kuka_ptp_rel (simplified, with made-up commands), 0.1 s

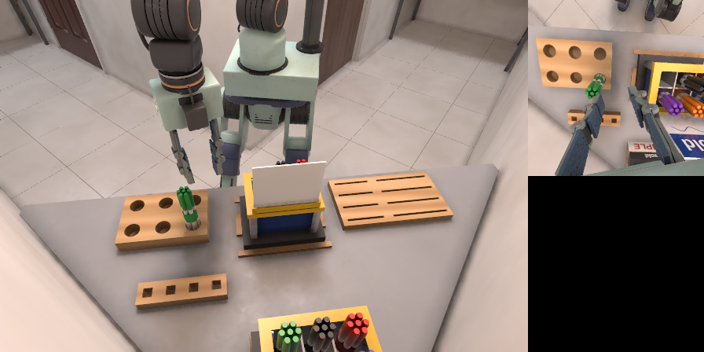R joints 19 22 15 105 -6 55 -34, 491 -53 205, 0 1 -100, -54 84 1, 44. Torso joints 362. Base. Camera 887 119 625, -68 -9 -73, -13 99 0

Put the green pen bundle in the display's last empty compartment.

PTP_REL {A1 1.30, A2 1.08, A3 0.16, A4 -0.96, A5 -0.59, A6 -0.25, A7 -4.10}
GRIP(44.2)
